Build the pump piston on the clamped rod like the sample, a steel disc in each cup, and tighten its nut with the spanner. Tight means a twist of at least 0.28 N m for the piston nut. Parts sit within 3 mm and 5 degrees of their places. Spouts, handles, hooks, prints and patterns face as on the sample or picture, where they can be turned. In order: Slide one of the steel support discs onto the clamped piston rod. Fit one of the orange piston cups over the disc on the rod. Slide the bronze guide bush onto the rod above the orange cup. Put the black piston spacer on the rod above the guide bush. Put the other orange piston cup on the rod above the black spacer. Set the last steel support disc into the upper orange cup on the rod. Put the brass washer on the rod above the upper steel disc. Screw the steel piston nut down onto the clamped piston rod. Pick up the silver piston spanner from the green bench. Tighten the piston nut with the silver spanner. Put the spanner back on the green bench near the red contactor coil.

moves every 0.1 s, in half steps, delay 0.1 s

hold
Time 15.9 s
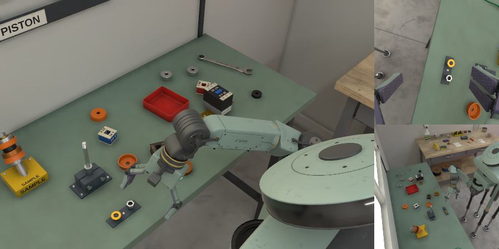C543 R483720414458590485420471552120e587705445

R500496500
R500484500e500484500
R500476500e500474500
R500478500e500476500
hold
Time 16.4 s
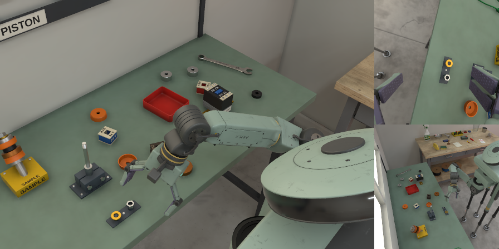C543 R483716414458590485420471552120e586702445

hold
hold
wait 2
B500499500
B500495499
B501489498
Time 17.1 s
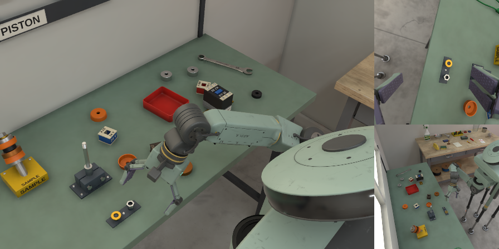C543 R483716414458590486420471552120e587701445

B501482497
B501475497
B501470496
B502465495
B502462494
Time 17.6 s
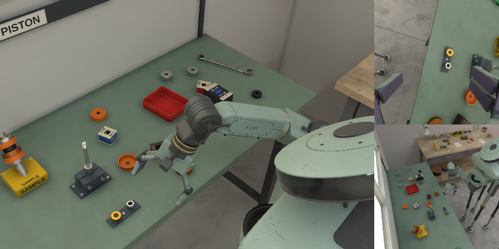C543 R491716423458590486420471553120e595701453

B502461494
B501460494
B501461494
B502463495
B502466495
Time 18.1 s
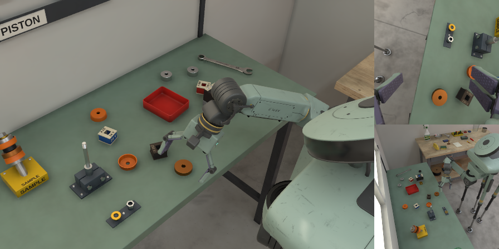C543 R507716441458590487422471555120e612701469

B502471496
B501476496
B501482497
B500489498
hold
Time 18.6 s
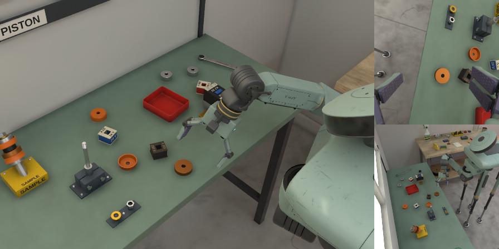C543 R518716454458590487422471556120e623701480

hold
hold
hold
hold
R497500512500506500460
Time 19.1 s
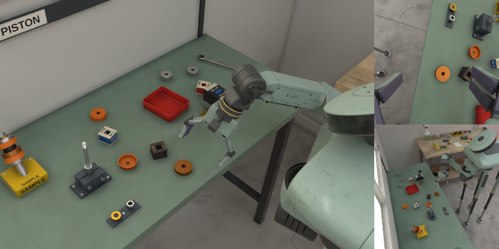C543 R519716454458590488422471556120e624701480

R494502528497512501460
R490504548495522502460
R485506565495532502460
R482506575495536502460
R482504575494536504463
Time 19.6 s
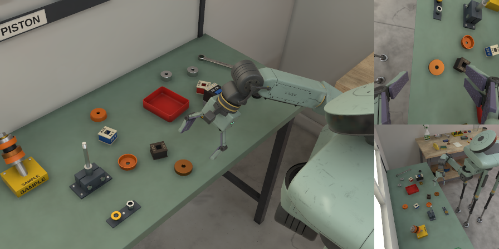C543 R516717466455589493435473571096e626700479

R483504578496536505500
R484506576496536505500
R482506575494538504500
R483504578495538502500
R483504578497536503500
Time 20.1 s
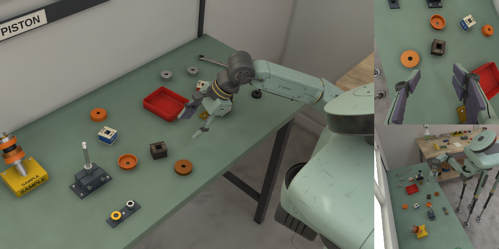C543 R512718487451587504464476590064e625698479

R483506578496536505500
R482506577494538504500
R482506575495538502500
R482504577497538503500
R482504575496536505500
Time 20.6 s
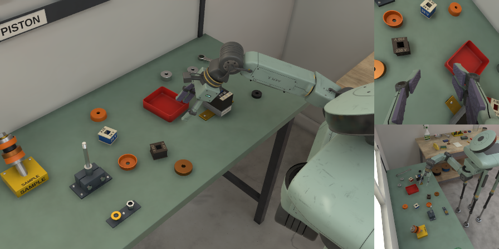C543 R507720508453587516497481598064e620695481

R483506578494536504500
R482506575495536502500
R482506575497536503500
R482506575496536505500
R484506576494538504500
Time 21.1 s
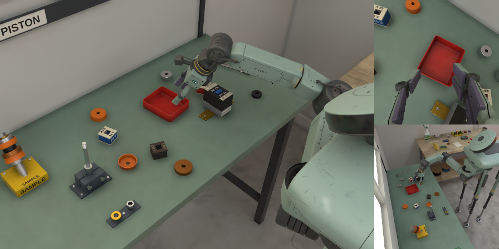C543 R503721527457586525527486595064e613692484

R482504575495538502500
R482504577497538503500
R482506575497536503500
R484508576496536505500
R482506575496536505500
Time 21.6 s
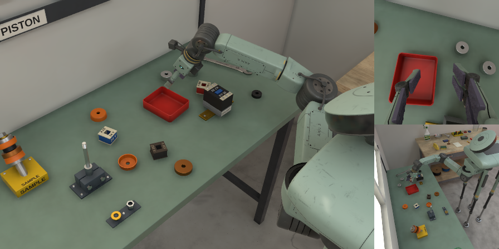C543 R499723548465587534558492581064e600690488

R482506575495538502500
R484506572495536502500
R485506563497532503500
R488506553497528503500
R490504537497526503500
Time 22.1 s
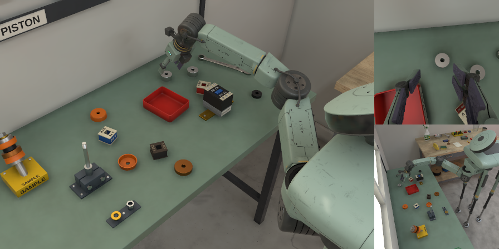C543 R495724569475588540583498556064e578690490

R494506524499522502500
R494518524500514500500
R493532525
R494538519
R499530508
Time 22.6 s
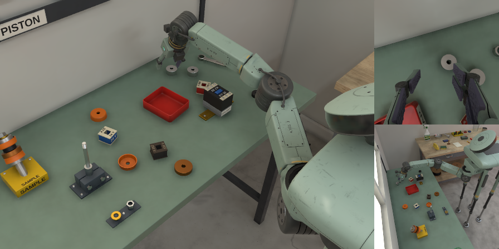C543 R493730577480589541590500544064e570693491

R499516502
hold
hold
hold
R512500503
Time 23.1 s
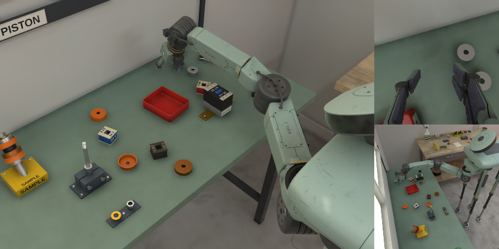C543 R493733577480589542590500544064e570694491

R529500508500504500500
R555500520500508500500
R576500527500512500500
R586500529499514502500
R584500528499514502500
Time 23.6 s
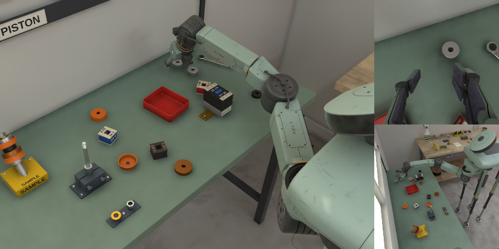C543 R504733581482589543592500539064e577694491

R561500520500510500500
R540500513
R519500506
hold
hold
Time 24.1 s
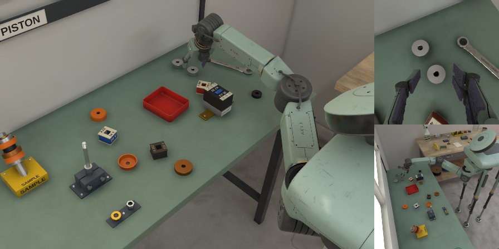C543 R519733585485589544595500532064e586694491

hold
R498500499500502500500
R500502500
R498510499
R498520499
R497528501
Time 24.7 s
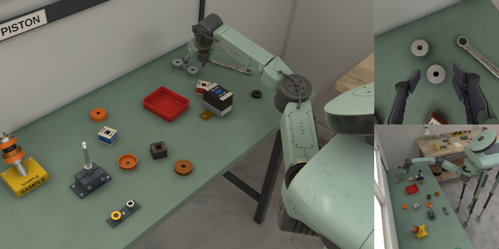C543 R518734585485589544595500531064e586695491

R499532502
R500528500
R500520500
R500510500
hold
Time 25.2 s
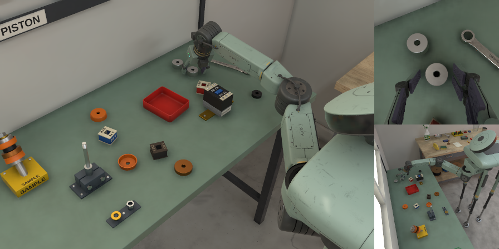C543 R518740586485589544595500531064e587697492

hold
R500502500500500500468
hold
hold
R498502499
hold
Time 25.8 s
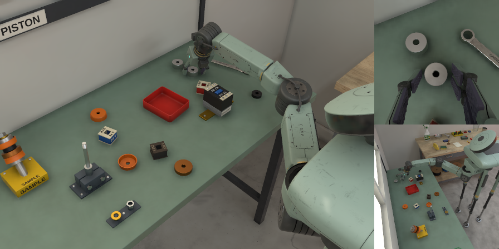C543 R518741586486589544595500531055e587697492

hold
hold
hold
hold
hold
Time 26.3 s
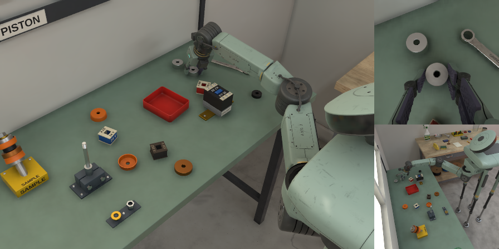C543 R518741585485588544595500531043e587697492

hold
hold
R498492499
R498474499
R497442497
R494418489500500500500
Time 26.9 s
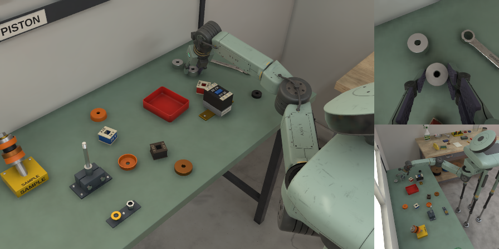C543 R518737585485589544595500531042e586695491

R481416468500496500500
R470434448500492500500
R460452426500488500500
R453468412500484500500
R449474408500484500500
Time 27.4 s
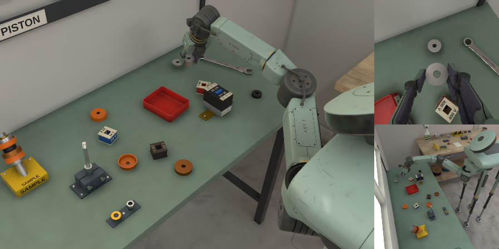C543 R511720572483589543593500538042e589685488

R446474404500484500500
R447474402498484499500
R448476405497486501500
R447476402499484502500e493498501
R447474402500484500500e487510505
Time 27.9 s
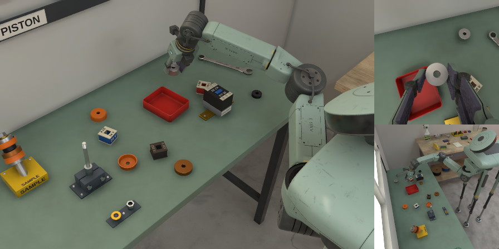C543 R498714549477589540587500549042e591680486

R447474407498486499500e480502502
R447476407498486499500
R447474402500484500500e469496502
R448474405499484502500e465508506
R446476404499484502500e460502502
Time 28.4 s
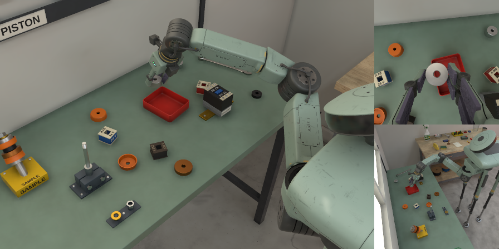C543 R482707521472589536578500562042e583681487

R447476407500486500500
R448474405500486500500
R448474403500484500500
R448476405500484500500e440506498
R446474404500484500500e432510496
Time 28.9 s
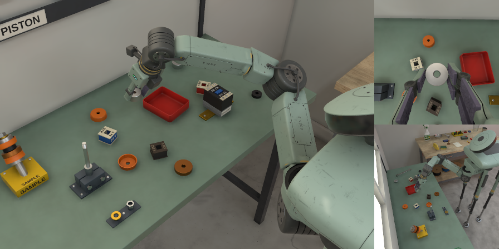C543 R467701495467589532569499573042e570678485

R448476405498486499500
R449474406500486500500
R449474406499484502500
R449478408499482502500
R448482405
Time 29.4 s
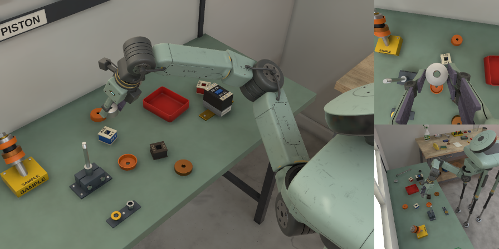C543 R454695472463589527559500581042e557675481

R451488409500494500500e427498468
R457498422e428516475
R467508442e447514481
R482516466
R494520484
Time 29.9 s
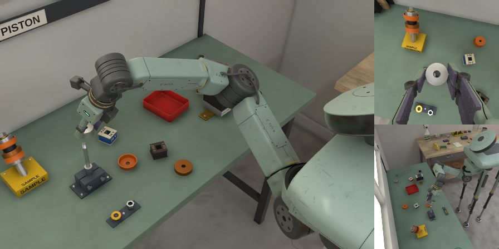C543 R441694449462589525554500584042e538675473

R500514496
R500504500
hold
hold
R500504500
R500510500
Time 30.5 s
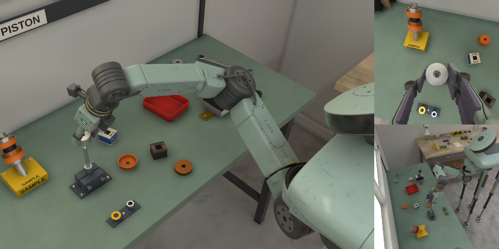C543 R441696448461589525554500584042e538675474

R502512501
R502512501
R500520500
R500530500
R500546500
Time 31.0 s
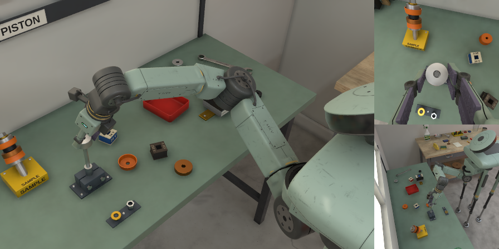C543 R441700448461589525554500584042e538677475

R500558500
R500566500
R500562500
R500548500
R500530500
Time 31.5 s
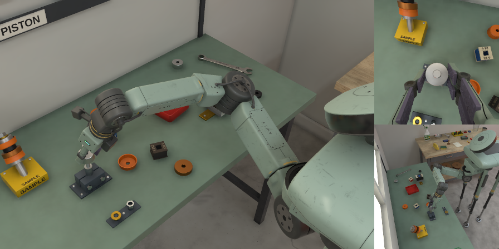C543 R441717448461589525554500584042e540685479

R500520500
R500514500
R500506500
R500502500500500500514
hold
